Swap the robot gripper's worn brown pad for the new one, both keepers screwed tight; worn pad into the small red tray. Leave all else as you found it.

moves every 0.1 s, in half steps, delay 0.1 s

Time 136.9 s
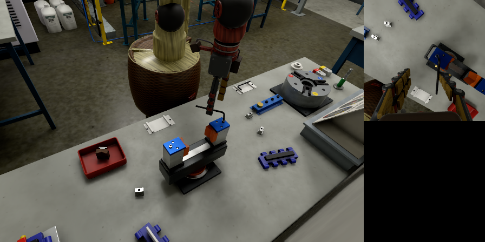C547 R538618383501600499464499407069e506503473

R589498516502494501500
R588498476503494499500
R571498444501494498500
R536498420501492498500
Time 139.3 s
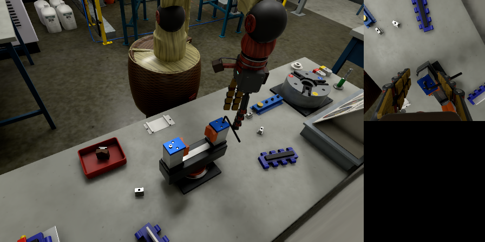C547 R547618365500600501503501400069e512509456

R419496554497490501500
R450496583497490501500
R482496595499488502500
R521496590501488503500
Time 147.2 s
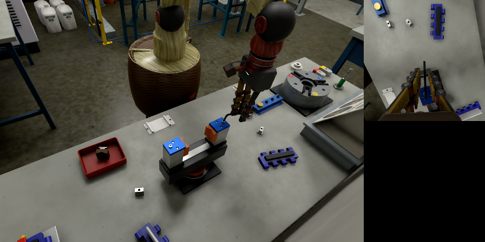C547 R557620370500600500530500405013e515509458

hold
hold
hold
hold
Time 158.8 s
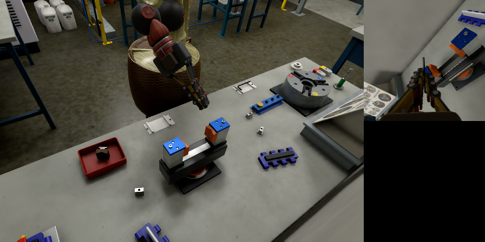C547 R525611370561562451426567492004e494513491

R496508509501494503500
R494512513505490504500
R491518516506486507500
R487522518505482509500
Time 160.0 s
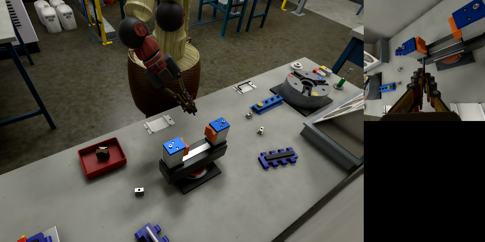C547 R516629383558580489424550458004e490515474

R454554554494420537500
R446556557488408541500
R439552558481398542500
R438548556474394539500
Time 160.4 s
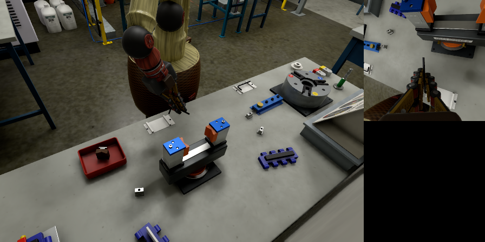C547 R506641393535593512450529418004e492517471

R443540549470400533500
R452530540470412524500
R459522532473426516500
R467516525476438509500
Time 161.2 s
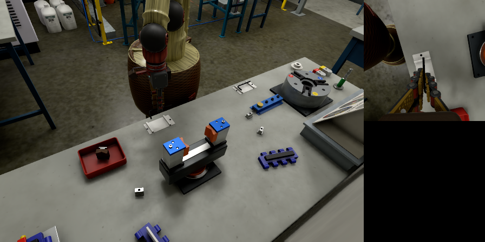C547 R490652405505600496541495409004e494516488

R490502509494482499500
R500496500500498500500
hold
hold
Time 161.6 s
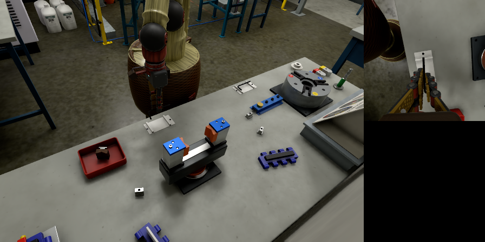C547 R490653405504600495545494411004e494516488

hold
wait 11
R499506502
R498516504
R498522504
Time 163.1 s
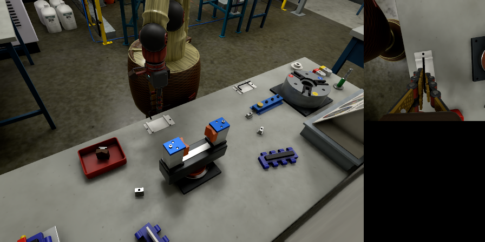C547 R490654405505600495545494411004e494516487

R499520502
R499518502
R499516502
R499510502
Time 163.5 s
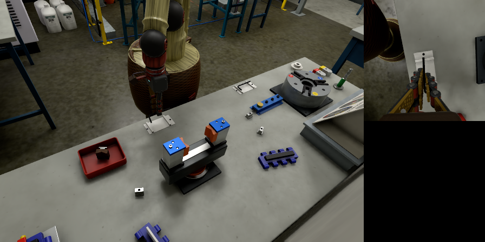C547 R490658405505600495545494411004e494518484

hold
hold
hold
R496506505497494501500
R493516506496490500500
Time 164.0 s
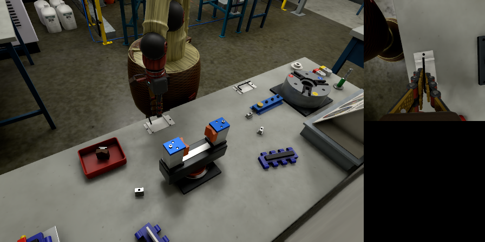C547 R490660405505600495545494411004e493518483

R492522507494486499500
R491518505494486499500
R496510505496492500500
R498502504
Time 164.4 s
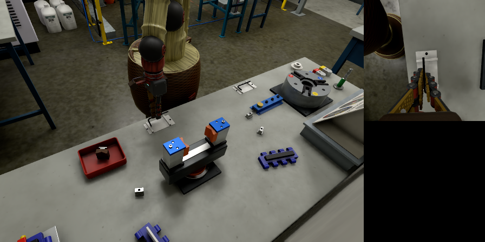C547 R488664406505600492553491415004e493519483

hold
hold
R499498502
R500502500498498499500
R501506498
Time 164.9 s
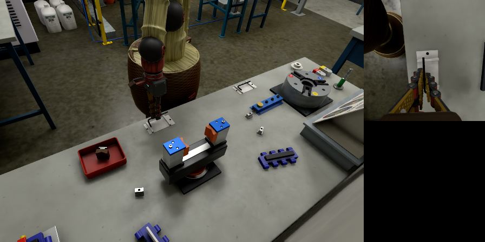C547 R488664406505600492553490416004e493520483

R501508498
R500508500
R499508502
R498508504
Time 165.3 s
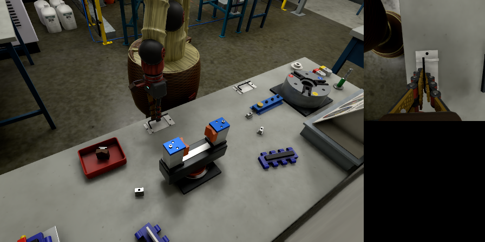C547 R488667406506599491554489417004e493521481

R498510504
R499512502501500498500
R501512503
R501512503
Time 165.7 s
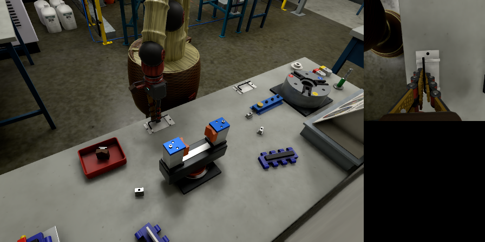C547 R488668406506599490554489416004e493521481

R499512502
R499510502
R499496502500500500500
hold
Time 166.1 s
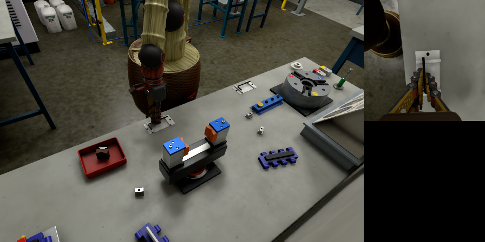C547 R488670406506599491554489416004e492522479

hold
hold
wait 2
R499498502500500500510
R499498502500500500509
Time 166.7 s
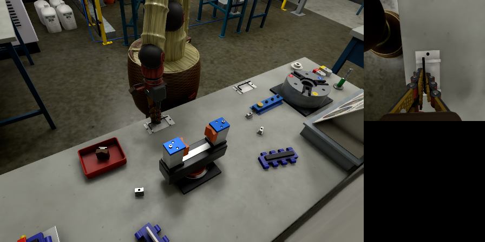C547 R488670405506599491554489416004e492522479

hold
hold
hold
hold
hold
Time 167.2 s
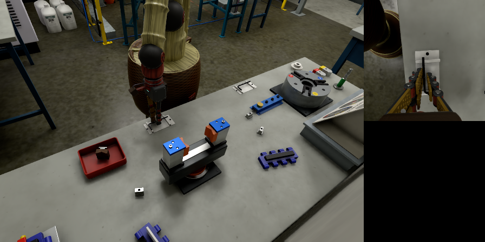C547 R488670405506599491554489416014e492522479

hold
R500500504
R500496504
R499490506
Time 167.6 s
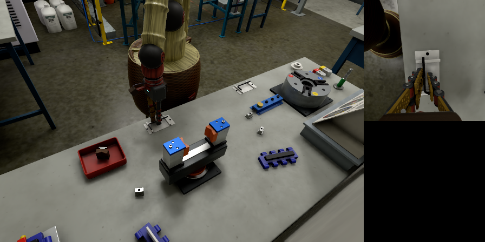C547 R488670405506599491554489416014e492522479

R498484505
R498482504
R499486502
hold
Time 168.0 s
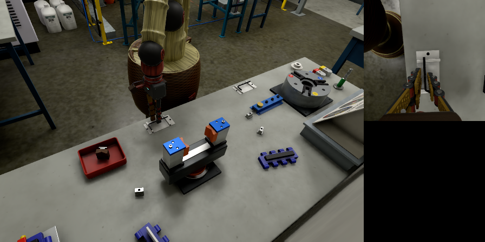C547 R488667406506599491554489416015e493521481

hold
hold
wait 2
R499492502
R499480502e501484498
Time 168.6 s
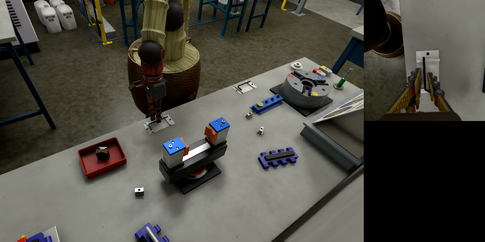C547 R488667406506599491554489416015e493521481

R499464502e499468497
R499450502e500456500
R499446502e500454504
R499446502e500454504
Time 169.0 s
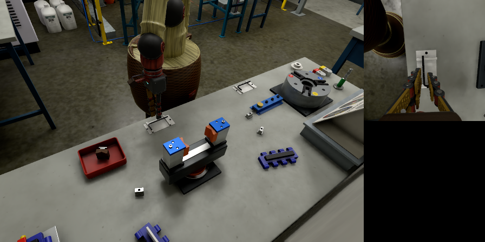C547 R488660406506599491554489416015e493515482

R498450504e500456500
R500454504e499456497
R499452502e499456497
R499454502e499458497
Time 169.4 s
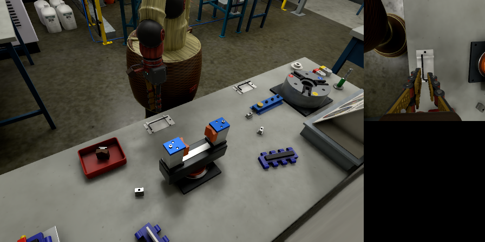C547 R488650406506599491554489416015e493506483

R499456502e499460497
R501458503e499460497
R499456502e499460497
R498460504e500462496
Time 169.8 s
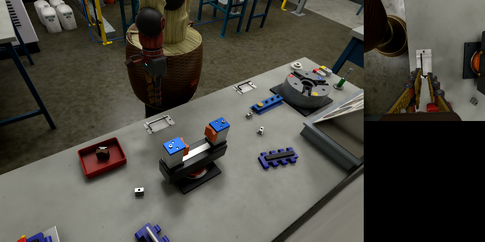C547 R488641406506599491554489416015e493495482

R498472504e498468490
hold
hold
hold
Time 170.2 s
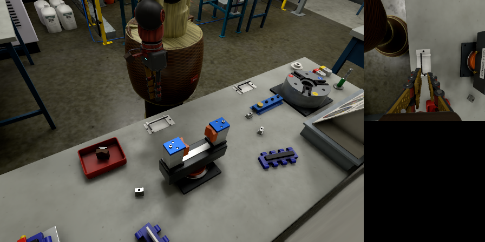C547 R488638406506599491554489416015e493491481

hold
hold
hold
hold
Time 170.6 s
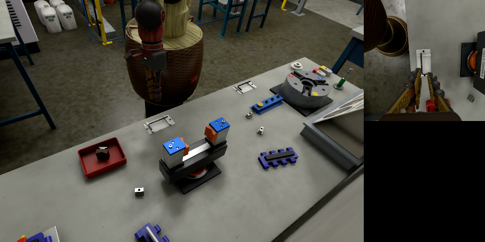C547 R488638406506599491554489416015e493491481

hold
hold
hold
hold
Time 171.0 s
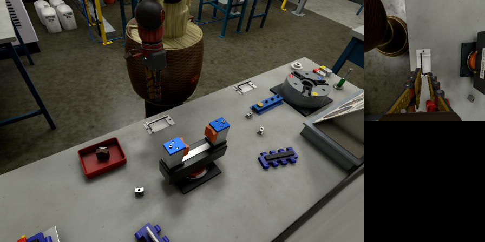C547 R488638406506599491554489416015e493491481

hold
hold
hold
hold
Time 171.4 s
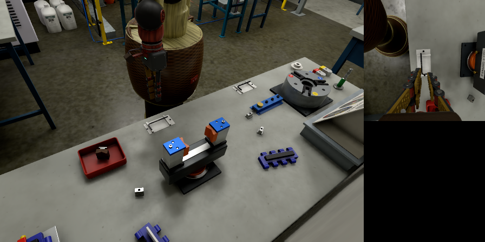C547 R488638406506599491554489416015e493491481

done
